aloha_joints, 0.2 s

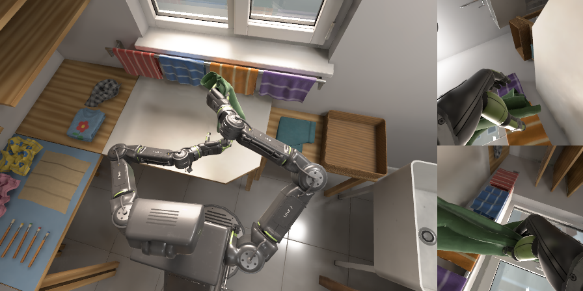R joints 110 28 -78 102 56 -60 -17, 574 -10 1186, 89 -16 -42, 18 98 1, 1, tips 14 36 126, 19 51 126, 5 52 126, -12 46 120, -28 53 109. L joints 69 40 -77 130 17 -51 -14, 485 3 963, 93 -7 -35, 7 100 -1, 91, tips 15 6 124, 21 -99 126, 4 -99 125, -12 -100 122, -28 -99 105. Torso joints 331. Base. Camera 80 -161 1887, 36 16 -92, 24 -97 -7
[1.210, 0.696, -1.351, 2.272, 0.293, -0.890, -0.241, 0.94, 0.015, 0.006, 0.124, 0.021, -0.099, 0.126, 0.004, -0.099, 0.125, -0.012, -0.100, 0.122, -0.028, -0.099, 0.105, 1.912, 0.493, -1.359, 1.772, 0.984, -1.047, -0.303, 0.01, 0.014, 0.036, 0.126, 0.019, 0.051, 0.126, 0.005, 0.052, 0.126, -0.012, 0.046, 0.120, -0.028, 0.053, 0.109, 0.331, 0.000, 0.000, 0.000]

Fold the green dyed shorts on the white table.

[1.209, 0.668, -1.351, 2.202, 0.284, -0.864, -0.252, 0.94, 0.015, 0.006, 0.124, 0.021, -0.099, 0.126, 0.004, -0.099, 0.125, -0.013, -0.100, 0.121, -0.028, -0.099, 0.105, 1.913, 0.493, -1.359, 1.772, 0.984, -1.048, -0.302, 0.00, 0.018, 0.064, 0.115, 0.019, 0.036, 0.119, 0.005, 0.045, 0.123, -0.013, 0.046, 0.120, -0.027, 0.053, 0.109, 0.331, 0.000, 0.000, 0.000]
